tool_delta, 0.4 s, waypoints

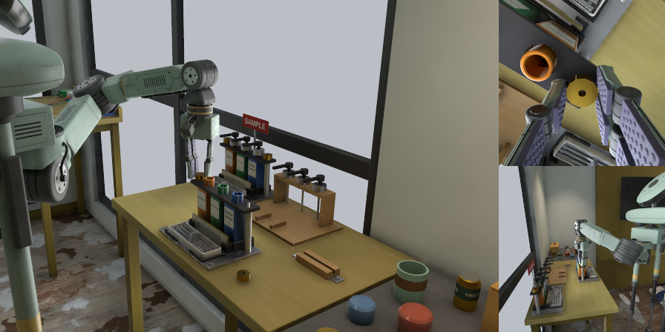R -116 407 1177, 0 100 0, -94 0 34, 26. Camera 545, 1 32 95, 100 -2 0

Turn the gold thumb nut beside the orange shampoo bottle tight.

R500500500500500510491
